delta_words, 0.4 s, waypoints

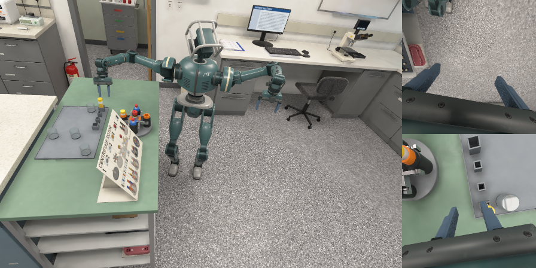R -550 883 1324, 6 94 -33, -99 1 -17, 45. L 514 749 1163, 0 100 0, 99 0 -10, 110. Base. Camera 1034, 9 65 75, 99 -13 0

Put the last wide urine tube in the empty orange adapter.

R left 43 down 10 away 11 cw 7 L right 0 B501500500
